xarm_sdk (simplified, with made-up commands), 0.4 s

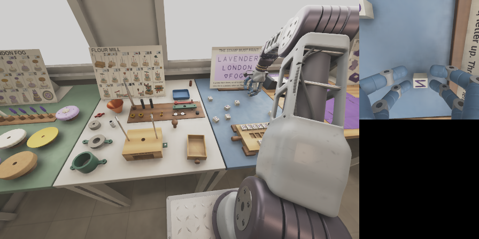R 944 -348 31, 0 0 -100, 100 -6 0, 33, tips 18 -25 130, 18 24 131, -18 26 147, -18 -23 146. Base. Camera 322 182 489, 67 -7 -73, -10 -99 0
arm.set_servo_cartesian([944.4, -348.1, 30.9, -179.8, -0.1, 86.8])
arm.set_gripper_position(223)
arm.move_thumb(18.4, -24.8, 130.5)
arm.move_index(18.4, 24.3, 130.6)
arm.move_middle(-18.4, 26.2, 147.1)
arm.move_ring(-18.4, -22.5, 146.4)
base.move(0.0, 0.0, 0.0)

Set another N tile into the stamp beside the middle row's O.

arm.set_servo_cartesian([944.5, -348.1, 26.1, -179.9, 0.0, 86.9])
arm.set_gripper_position(225)
arm.move_index(18.4, 24.5, 130.7)
arm.move_middle(-18.4, 26.3, 147.0)
arm.move_ring(-18.4, -22.6, 146.4)
base.move(0.0, 0.2, 0.0)
